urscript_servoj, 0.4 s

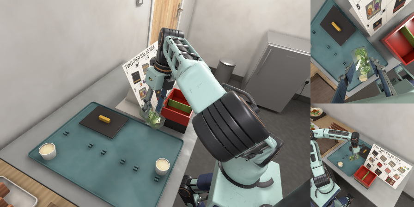R joints -64 53 -108 117 55 90 -30, 406 -18 178, 5 9 -99, -46 -88 -10, 54. Torso joints 303. Base. Camera 229 491 663, 24 -73 -64, -90 -41 12
servoj([-1.1225, 0.9228, -1.8833, 2.0394, 0.9547, 1.5655, -0.5284])
rq_move(155)
set_torso([0.303])
set_base([0.000, 0.000, 0.0000])

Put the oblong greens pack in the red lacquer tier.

servoj([-0.9083, 0.7063, -1.8191, 2.0420, 0.7541, 1.4466, -1.0853])
rq_move(172)
